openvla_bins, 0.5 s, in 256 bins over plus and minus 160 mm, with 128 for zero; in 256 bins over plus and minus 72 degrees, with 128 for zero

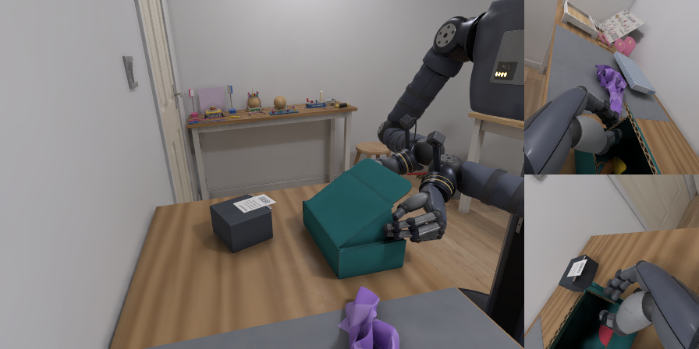R 223 30 758, -68 54 -50, -60 -3 80, 23, tips 15 28 124, 24 65 125, 7 65 125, -10 40 66, -21 39 60. L 243 102 578, -91 41 3, -16 -41 90, 0, tips 17 -39 124, 24 -52 125, 9 -52 125, -10 -43 56, -22 -41 51. Base. Camera 413, -7 -93 -37

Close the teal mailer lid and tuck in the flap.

136 100 154 131 133 124 60 128 128 128 128 128 128 128 128 128 128 128 128 128 128 128 128 128 128 128 128 128 2 127 128 128 128 128 128 128 128 128 128 128 128 128 128 128 128 128 128
